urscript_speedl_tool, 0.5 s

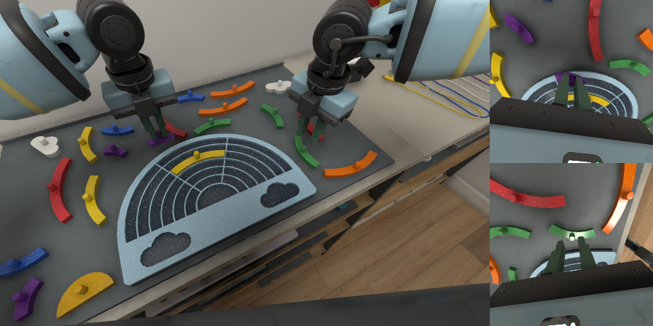R 138 346 343, 0 100 1, 64 1 -77, 24. L -184 337 340, 0 100 1, 90 0 43, 11. Base. Head -5 53. Camera 420, 0 79 61, 100 0 0

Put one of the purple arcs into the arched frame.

speedl(in_tool([0.000, 0.000, 0.000, 0.00, 0.00, 0.00]), a=5) # right
rq_move(199) # right
speedl(in_tool([-0.211, 0.099, 0.000, 0.01, 0.00, -0.05]), a=5) # left
rq_move(255) # left
set_base([0.000, 0.000, 0.000])
set_head([0.00, 0.00])
